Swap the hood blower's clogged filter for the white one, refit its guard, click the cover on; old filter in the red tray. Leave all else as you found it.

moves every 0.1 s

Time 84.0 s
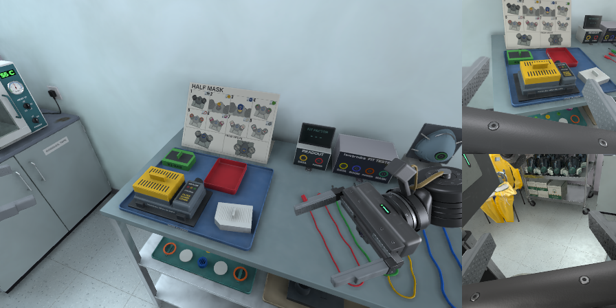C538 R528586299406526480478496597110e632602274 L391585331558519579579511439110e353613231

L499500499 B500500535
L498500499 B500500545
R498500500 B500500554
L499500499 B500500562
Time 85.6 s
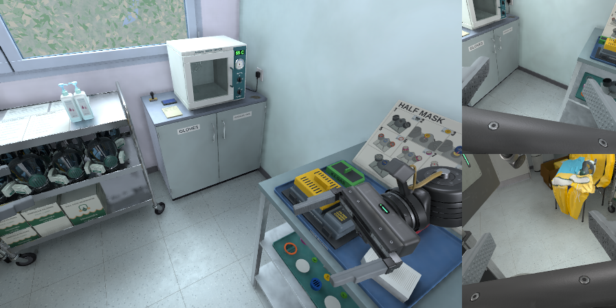C538 R528586299406526480478496597110e632602273 L390585330558519579579511439110e354613231

L502500501 B500500525
R501500500 B500500513
R502500500 L502500501 B503500503
B513500497
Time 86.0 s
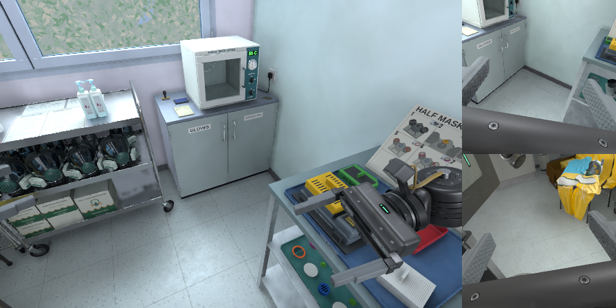C538 R528586299406527480478496597110e632602275 L391585331558519579579512439110e354613230

B527500493
B541500489
B552499486
B557499484
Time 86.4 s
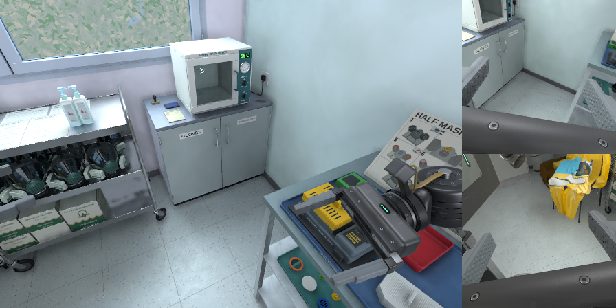C538 R528586299406527480478496598110e631602272 L391585331558519579579511439110e354613225

B559499485
B556499487
B549499488
B537500491
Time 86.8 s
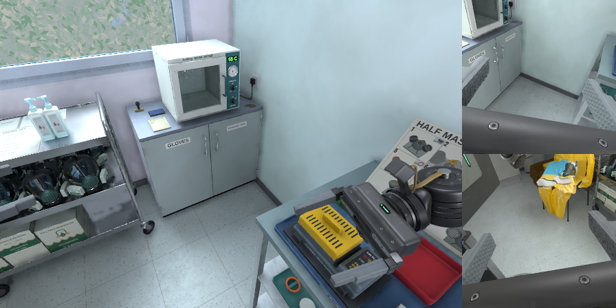C538 R528586298406526480478496597110e631602272 L391586331558519579579511439110e353612226

B524500495
B510500496
B501500489
B499500476
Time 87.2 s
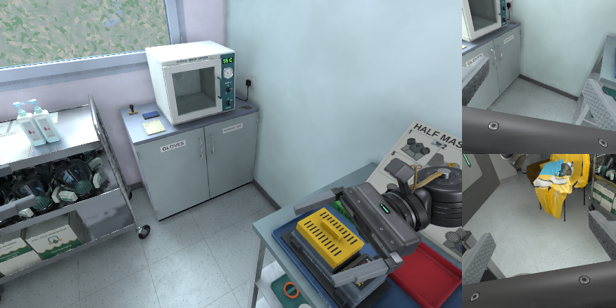C538 R528586299406526480478496597110e631602277 L391585331558519579579511439110e354613229

L501499499 B500500460
R502501502 B500500448
L503500504 B500500438
B500500431
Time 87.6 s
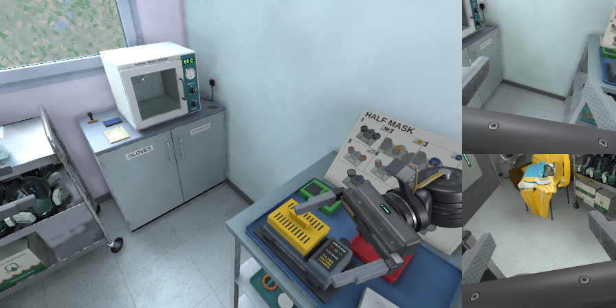C538 R528586298406526480478496597110e630602278 L391585331558519579579511439110e353613226

R501499498 B500500430
B500500432
R500500500 B500500436
B500500447
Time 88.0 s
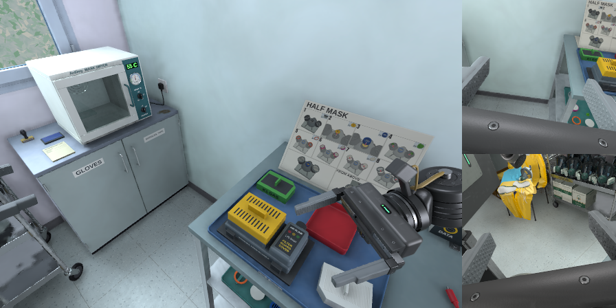C538 R528586299406526480478496597110e631602277 L391585331558519579579511439110e353613227

B500500458
L499500498 B500500473
B500500489
R498500500 L497500499
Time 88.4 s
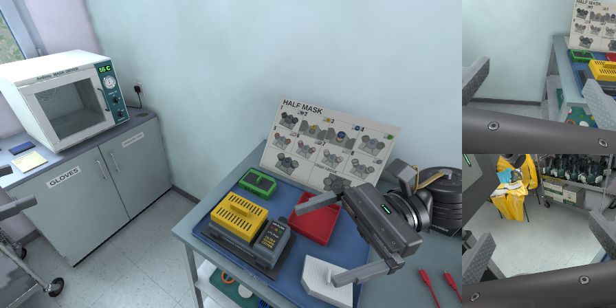C538 R528586299406526480478496598110e632602274 L391585331558519579579512439110e353613230

hold
L499500500
hold
hold
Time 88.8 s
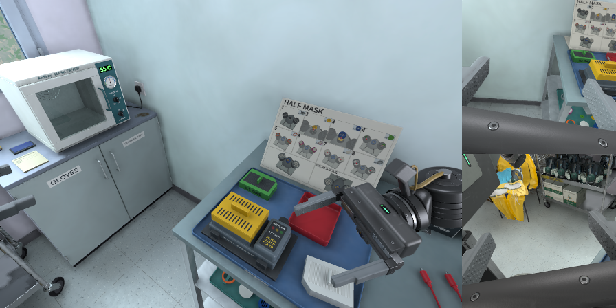C538 R528586299406526480478496597110e632602275 L391585331558519579579511439110e353613230

R499501502499501498497 L501492503502501497496
R496503505497503496494 L502483508504503494491
R493505509494506493500 L503468515508507488500
R491507512492508490497 L505454521511510483496
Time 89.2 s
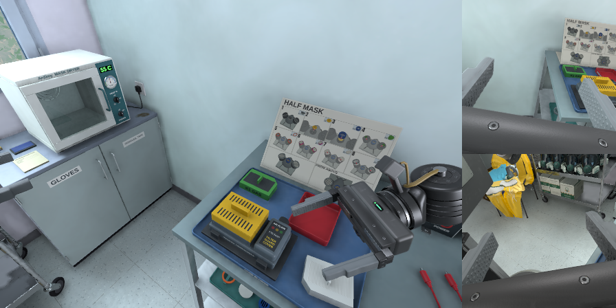C538 R526587301407532484484503599101e631601277 L392576335565506576576507435097e353613234

R490508515490510487500 L508441526514513478500
R488510517488512485497 L511435529516514476496
R487511519487514483500e489473529 L516436530515515477500e514504561
R487511520487516482497e491463529 L522439529514516479495e519501567
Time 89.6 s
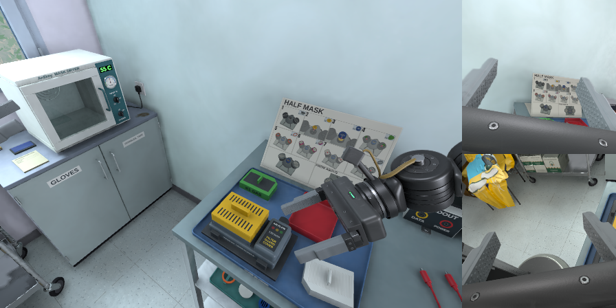C538 R521592308414550492504522598095e626594287 L397550347575469559562500421088e356613254

R488511520488518483500e492458527 L531443528513518482500e523497570
R490511518488519484497e489458526 L538447527512519485496e528492571
R491510517489520485500e487457524 L544453525511519488500
R491510517490521485497e483455524 L549457524510518490496
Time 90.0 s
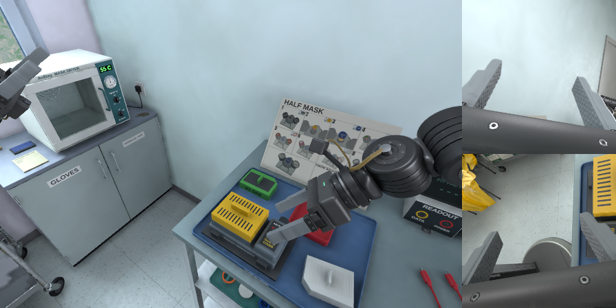C538 R516596316427568504536533587089e622577298 L413529358579446530538504408080e367609283

R492510517490522485500e479455523 L554465521508518493500
R492509517491522486500e475454523 L558471518507517496495
R491508517492523487500e471452520 L563477514506516500500
R491508517493524487494e466451519 L566484512504515502496
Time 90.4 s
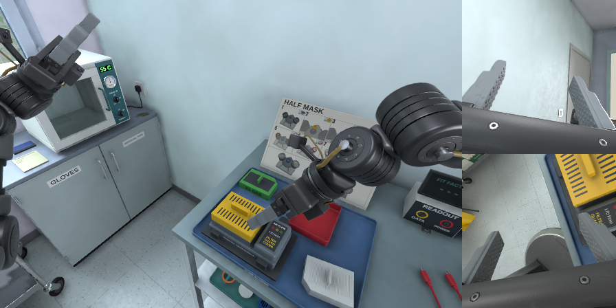C538 R513600323445582515567533566084e612558307 L437518365581441506516512402071e381600305

R492507517494525488500e461451516 L568490509504514504500
R492507517496525488500e459451513 L569496507504514506496
R492507517497526489500e455453510 L568505505504513508500
R491506517498526490495e451453506 L568514503504512510495
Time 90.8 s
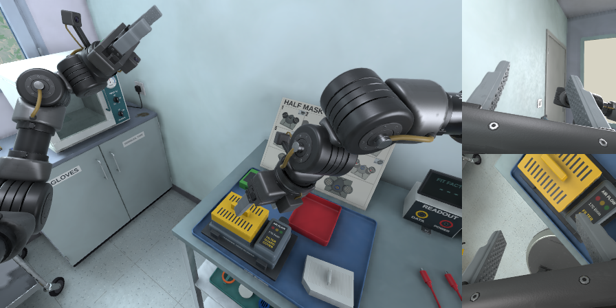C538 R509603330467591526591523535078e595538313 L465518368585449486495518402062e395589319

R492506516499526490500e447456503 L566524500503511513500
R493507516500526491500e444460499 L562531498503509514496
R492507516502527491500e440464496 L560538496504508516500
R492507516503527491500e438472494 L556544495504508516496
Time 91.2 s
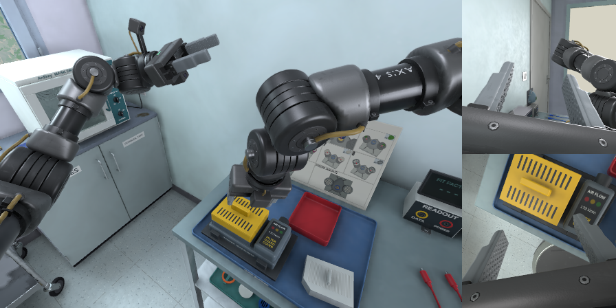C538 R506606337491593535599510499078e572521313 L491531367590468472477520405054e404577325

R492508516504526492500e439482494 L549550495504507517500
R492509516505526493500e441488492 L542557495504506519495
R493509516505524494500e444494491 L532563495505506520500
R494508515505523494500e447497489 L522568496505505520500
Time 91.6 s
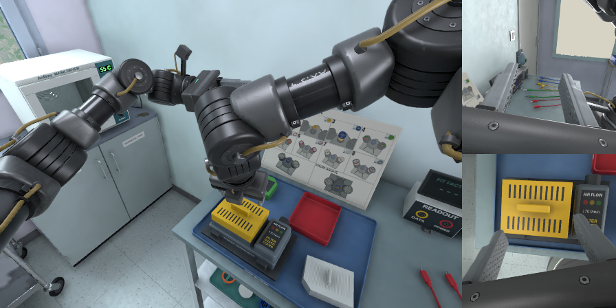C538 R503610344514591540593502464078e548516310 L506555365592493462464518409049e413568329

R495507513505520495500e456504492 L512571497505504520500
R495506511505517496500e466509495 L503574498506504520500
R496505507503512498500e477509497 L494573499506504520500
R498503505502508499500e485507498 L487572500506504520500
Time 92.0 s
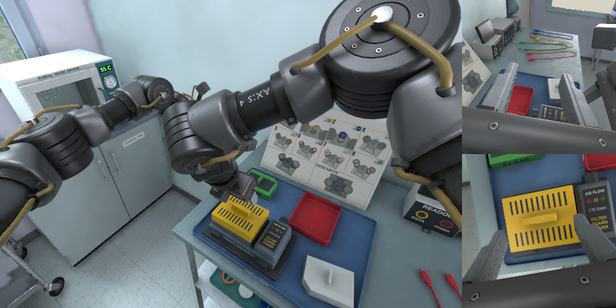C538 R502612348527588540583500445078e533519307 L507586364588521457454514412049e418562330

R500501503502504499500 L478569501506503520500
L471566502506503520500
L466566502505504520500e504493500
R499500499 L465563502505504519500e502495500
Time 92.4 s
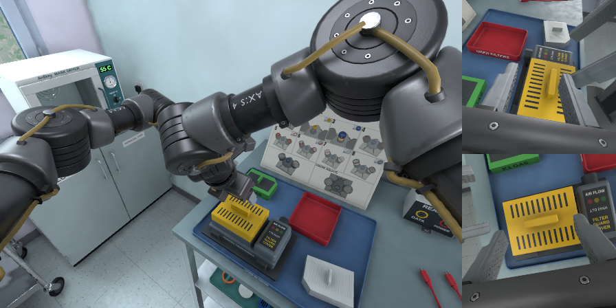C538 R501612349528587541582500443078e531520307 L495613365576547456447507416049e420559331

L465559502505503517500e505502501
L469552502504502515500e508506501
L477538502503502512500
L486523501502502508500
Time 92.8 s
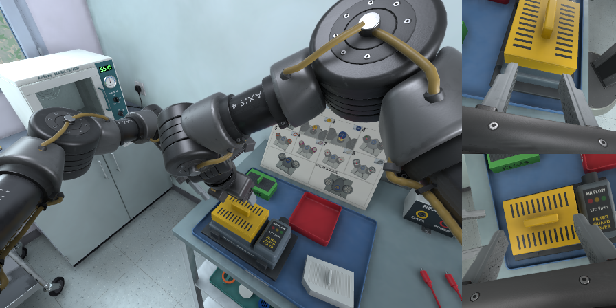C538 R501613348528587541582500443078e531520307 L483631366564563456443501418049e423561331

L494510500
hold
L500500500
hold
hold
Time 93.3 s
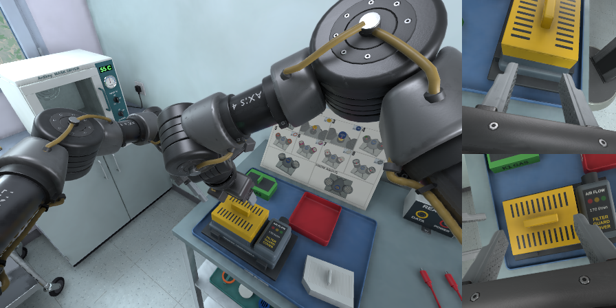C538 R501613349528587541582500443078e531520307 L482633366563564456443500418049e424561331

R502505502 L502506499
R502510503 L503514498
R503518506499500500500 L505527497
R504523508 L507535496
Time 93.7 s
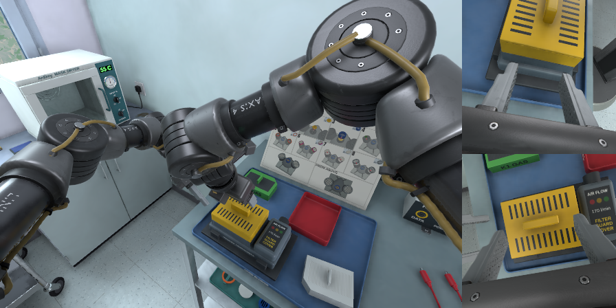C538 R502617350528587541582500443078e531523309 L483639366563564456443500418049e425565331

R505526508 L507534497
R504527507 L505526498501499501500
R503524504 L504518497
R502520502 L502513497
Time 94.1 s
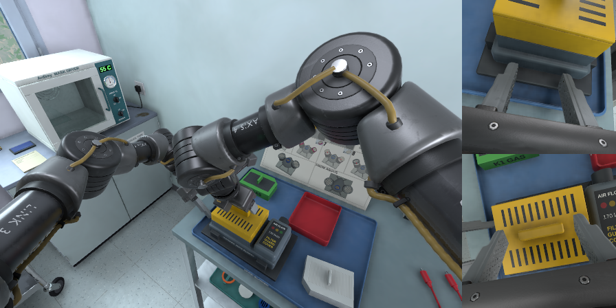C538 R504627353528587540582500443078e530531312 L486650364563565457443500418049e428573330

R500514501 L502511498
R500510500500500500460 L502510499
R500505500500500500460
R500503500500500500460 L500506499500500500500
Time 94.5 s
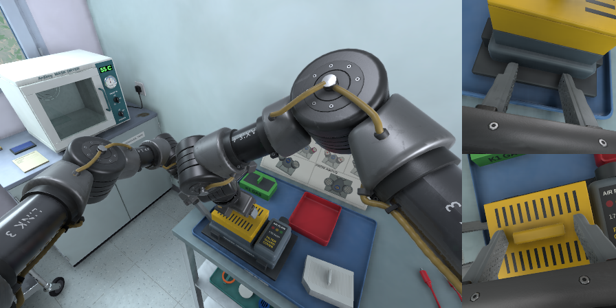C538 R504632353528587540582500443078e530534313 L486653364563565457443500418049e430576330

hold
R500500501500500500460
R501500500500500500490 L500506500
R501500501500500500490
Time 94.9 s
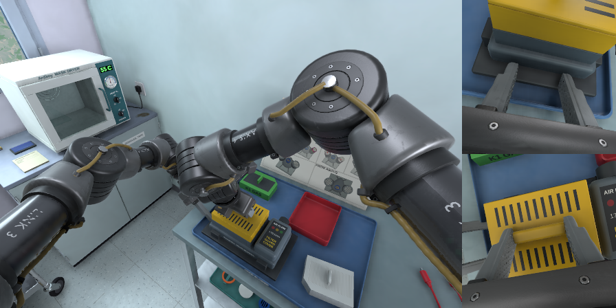C538 R504632353528587541582500443057e530535313 L486653364563564456443500418049e430576330

R501500501500500500490
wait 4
R501493501 L500507500
R501486501 L500508500
R502477500
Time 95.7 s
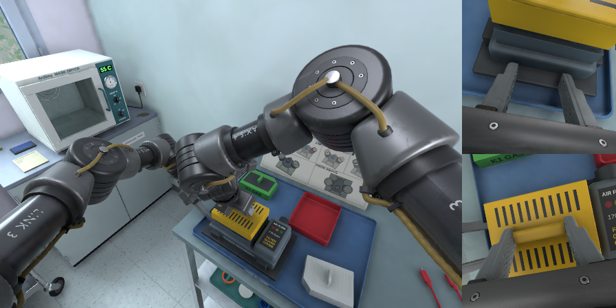C538 R504629353528587541582500443057e531533313 L486653365564564456443500418049e430576330

R505475500
R517480500e516479498
R531490499e526482501
R549497498
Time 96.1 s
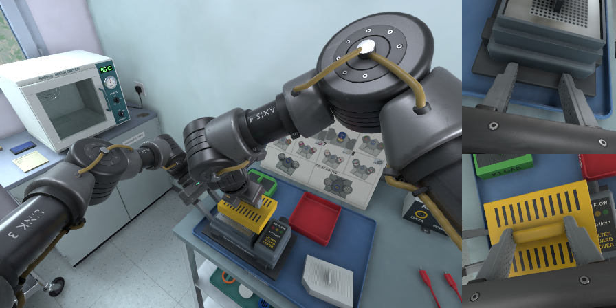C538 R511622353528587541582500443057e538525312 L486653365564564456443500418049e431576330

R562501497
R569503497
R569504497
R567504496e559494497
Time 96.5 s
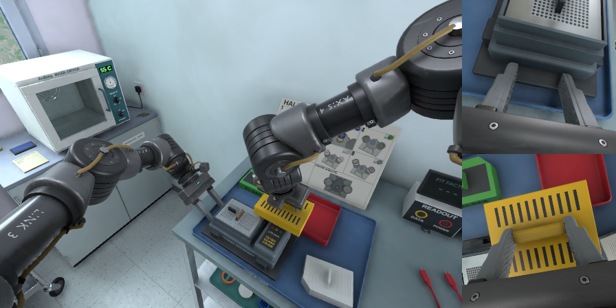C538 R537622351528587541582501443057e561522314 L486653365564564456443500418049e430576330

R567503496e560494492
R568503496e566500489
R567503496e572512487
R569504496e572512481
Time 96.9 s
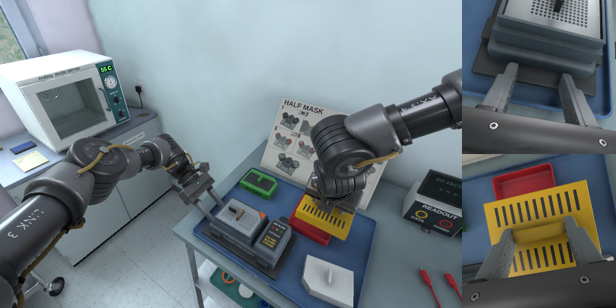C538 R565623349528587541582500443057e589522310 L486653365564564456443500418049e430576330

R568504496e571515474
R568503496e572518467
R567503496e567519462
R566503497e562523458
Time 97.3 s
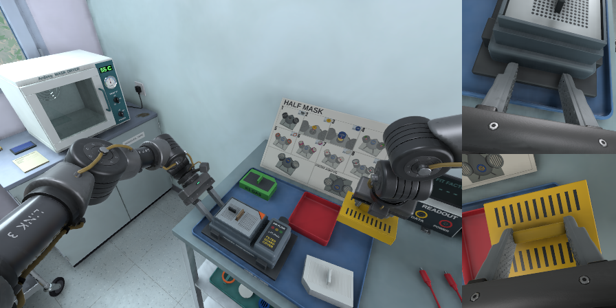C538 R593624346528587540582500443057e618529297 L486653365564564456443500418049e430576330

R566504496e557525454
R566507496e551528452
R560511497e541528456
R543522498e527533471
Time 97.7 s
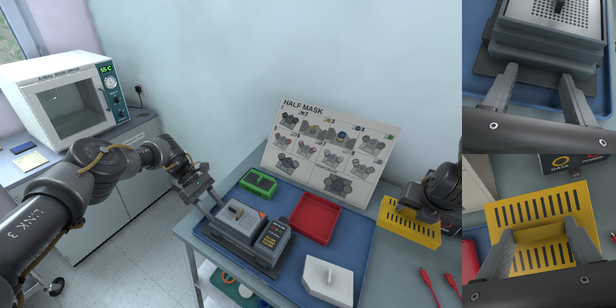C538 R619627345528587540582500443057e639540279 L486653365563564456443500418049e430576330

R527533499e516531484
R511532501
R503523502
R498511501
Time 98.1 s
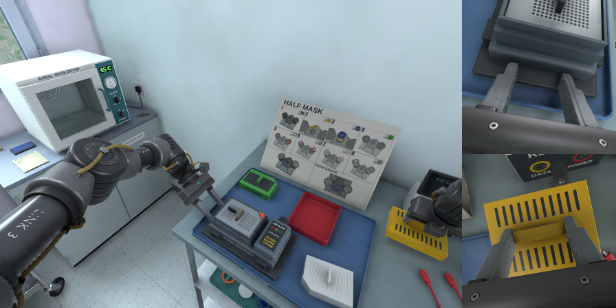C538 R627639344528587540582500443057e643550275 L486653365564564456443500418049e430576330

hold
R499500501 L500508499
R500500502499500500500
hold
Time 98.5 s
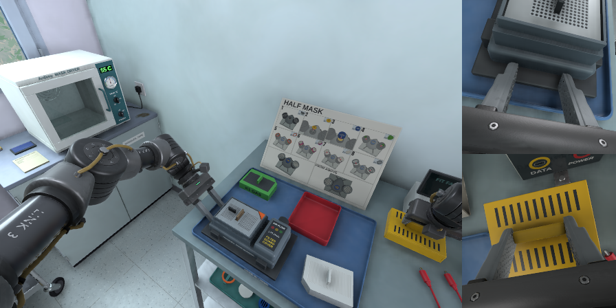C538 R627640344528587540582500443057e643550275 L486653365564564456443500418049e430576330

hold
R499506501
R499511501
R499516502
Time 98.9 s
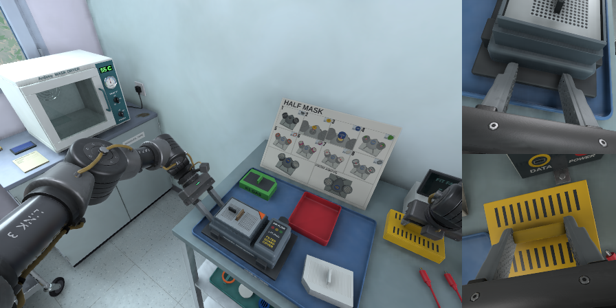C538 R627642344528587540582500443057e643551276 L486653365564564456443500418049e430576330

R499517502
R499515502
R500510501500500500520
R500505501
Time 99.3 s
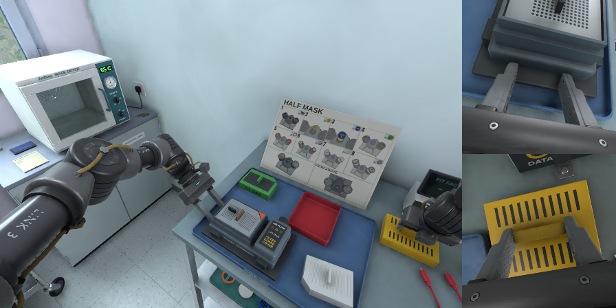C538 R627648344528587540582500443057e642555277 L486653365564564456443500418049e430576330

hold
hold
hold
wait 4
R500501502
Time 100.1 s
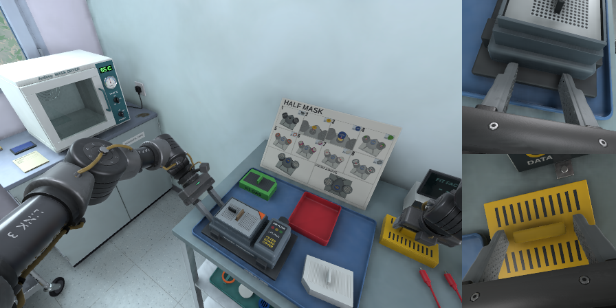C538 R627648344528587540582500443077e642555277 L486653365564564456443500418049e430576330

R500502502
R499502502
hold
hold
hold
